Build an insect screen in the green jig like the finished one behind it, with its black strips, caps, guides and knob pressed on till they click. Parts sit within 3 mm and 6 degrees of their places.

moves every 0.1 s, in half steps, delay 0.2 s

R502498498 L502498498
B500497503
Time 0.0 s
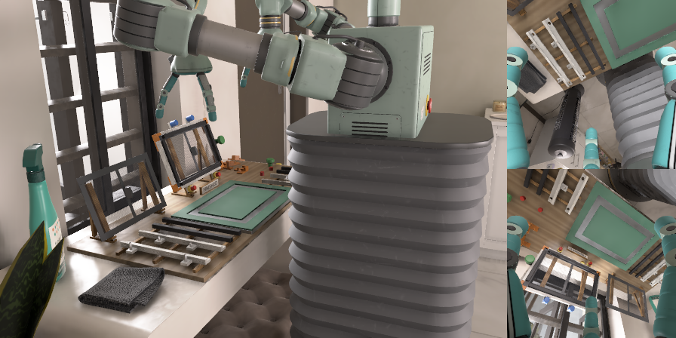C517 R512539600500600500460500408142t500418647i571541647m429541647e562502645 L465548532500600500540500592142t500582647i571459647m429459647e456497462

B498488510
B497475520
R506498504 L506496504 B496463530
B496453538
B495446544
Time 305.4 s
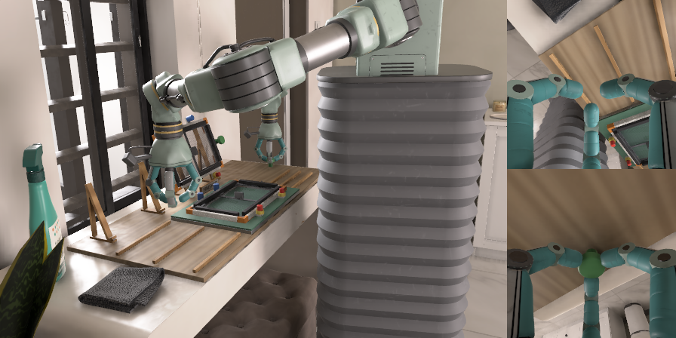C517 R512620672500600500506500600024t500480632i517510633m482510632e564514686 L456592493500600500410500543023t500519633i516490633m483490633e500521439

R497452458e494476502
R493454434e478480496
R490460410
R488466388
R485474370
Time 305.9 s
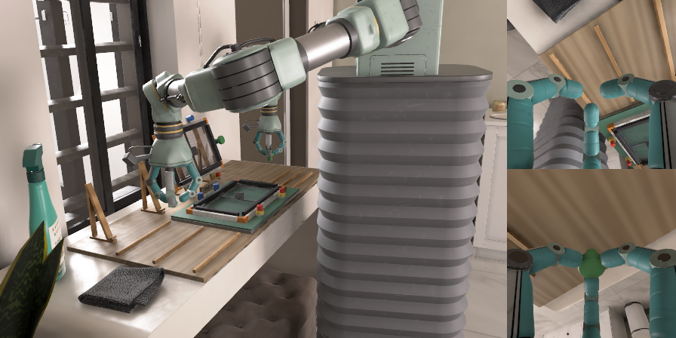C517 R511611663500600500506500600024t500480632i517510633m482510632e563510686 L456592493500600500410500543023t500519633i516490633m483490633e500521438

R483478356
R483484348
R483490346
R483494350
R485500360
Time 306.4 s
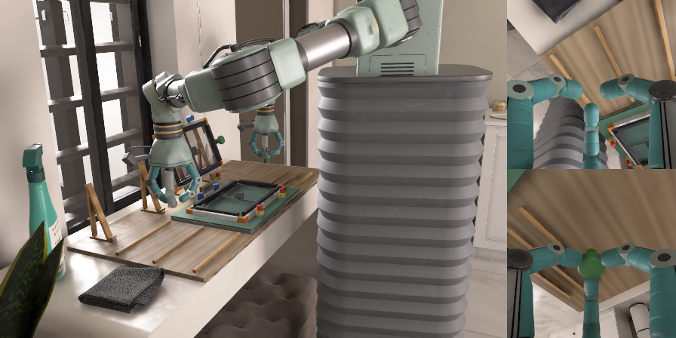C517 R507608635500600500506500600024t500480632i517510633m482510632e548513680 L456592493500600500410500543023t500519633i516490633m483490633e500521439

R487504378
R492508398
R492512422
R495518448
R499518472e477516474
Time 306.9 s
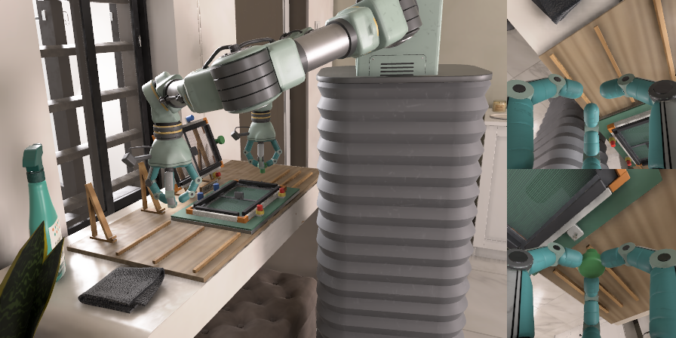C517 R504609610500600500506500600024t500480632i517510633m482510632e532519668 L456592493500600500410500543023t500519633i516490633m483490633e500521438

R502512488e486506484
Re492500492
hold
Ri480487483m521489483
hold
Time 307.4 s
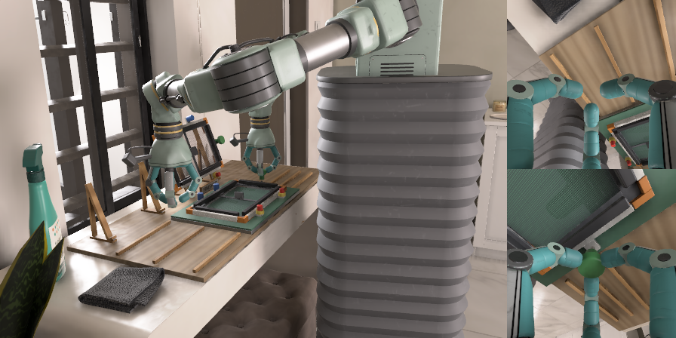C517 R503611607500600500506500600024t500480632i517510633m482510632e529521664 L456592493500600500410500543023t500519633i516490633m483490633e500521438

hold
hold
R502498502
R502498504
hold
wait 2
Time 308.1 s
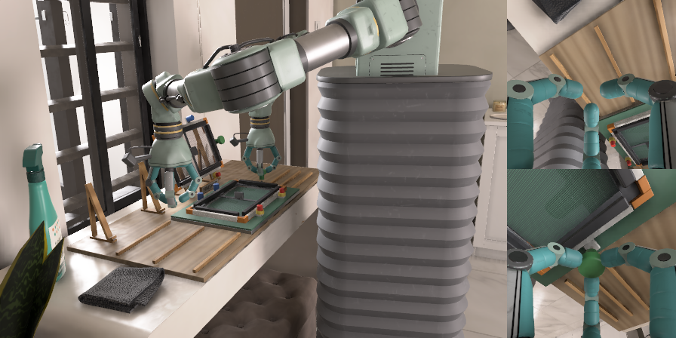C517 R503611607500600500506500600024t500480632i517510633m483510632e530521665 L456592493500600500410500543023t500519633i516490633m483490633e500521438

hold
R502502500
R502506502
R502510502
R502512502
R502512500
R502512500
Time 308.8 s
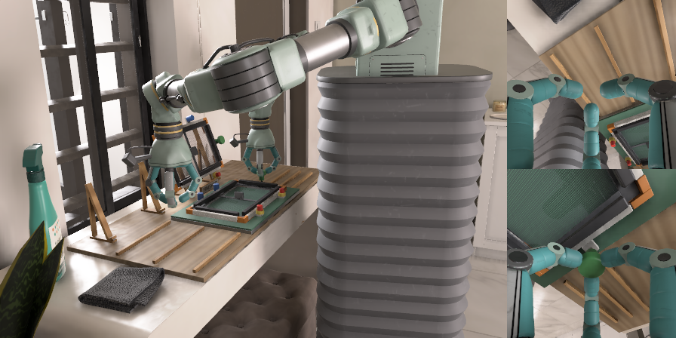C517 R503613607500600500506500600024t500480632i517510633m483510632e530522664 L456592493500600500410500543023t500519633i516490633m483490633e500521438

R502514500
R502514500
R502514500
R502518500t500516489i477485480m523487480
Rt500518487i475484476m525485477
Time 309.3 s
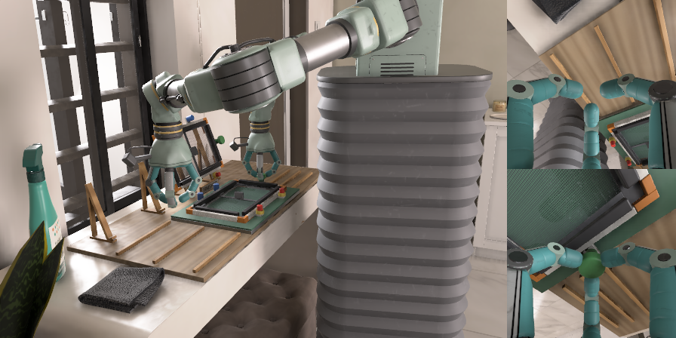C517 R503615607500600500506500600024t500480632i517510633m483510632e530523664 L456592493500600500410500543023t500519633i516490633m483490633e500521438

Rt500520484i472484473m527484474
R504512502m527484475
R504506502
R504502502
R504500502
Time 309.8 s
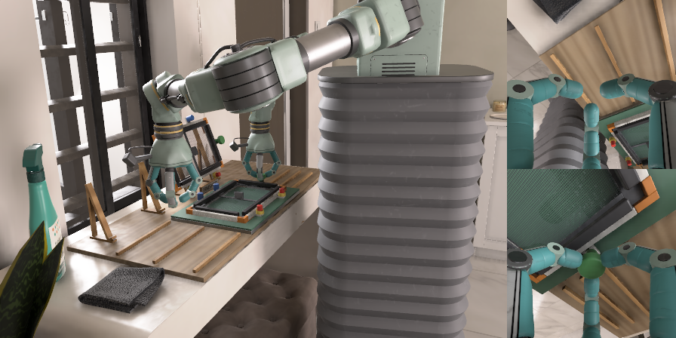C517 R503615607499600500506500600024t500480631i517510632m482510632e530523664 L456592493500600500410500543023t500519633i516490633m483490633e499521439

R504498502
hold
hold
Rt500516489i478487481m522487482
Rt500506497i491495495m509495495
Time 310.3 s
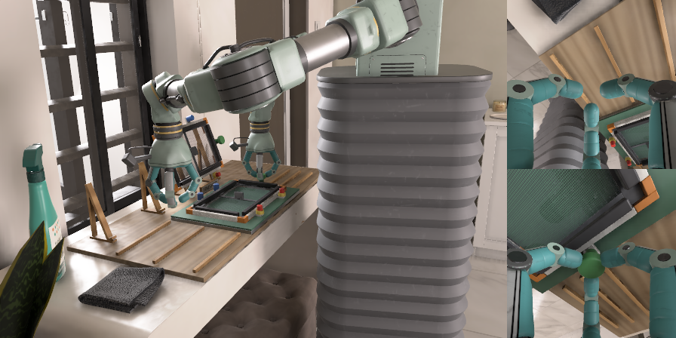C517 R503615607500600500506500600024t500480632i517510632m482510632e530523664 L456592493500600500410500543023t500519633i516490633m483490633e500521438

Rt500499500i501500500m499500500
Rt500498500i502501500m498501500
Rt500496500i503502500m497502500
Rm497502500
Ri502501500m498501500
R502498500t500499500i502501500
Ri501501500
R502492500
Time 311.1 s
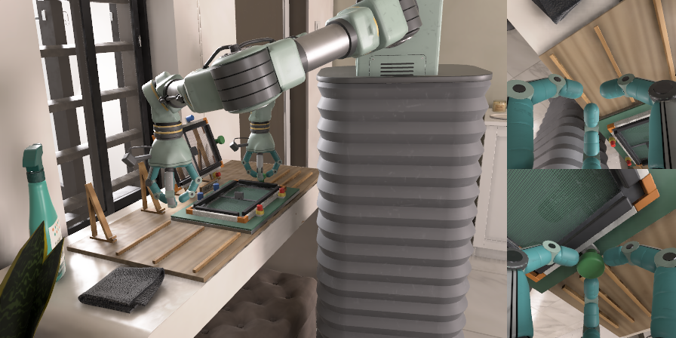C517 R503615607500600500506500600032t500476632i521512633m479512632e530523664 L456592493500600500410500543023t500519633i516490633m483490633e500521438

R502484500
R502476500
R502472500
R502478500
hold
hold
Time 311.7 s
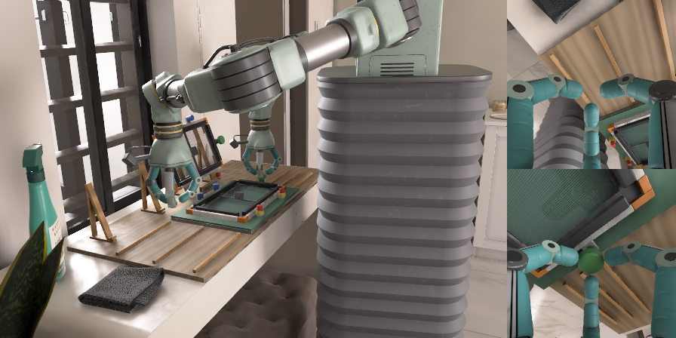C517 R503612607500600500506500600032t500476632i521512633m479512632e530521665 L456592493500600500410500543023t500519633i516490633m483490633e500521438

hold
hold
Rt500505500i496498500m504498500
hold
Ri496497500m504498500
Rt500503500i496497500m504498500
